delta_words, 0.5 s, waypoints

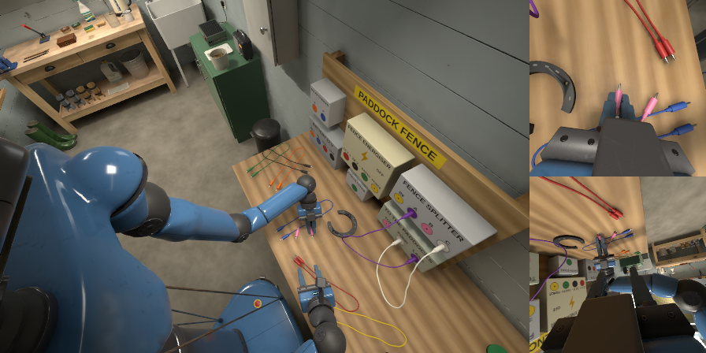R 17 827 167, -14 57 81, -99 0 -17, 42. L 50 1004 375, 5 86 -50, -100 0 -10, 11. Base. Camera 1024, -13 83 55, 99 15 0

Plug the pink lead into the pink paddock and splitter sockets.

R right 0 L up 89 away 42 tipnear 19 ccw 26 tipright 9 close 11 B500500500
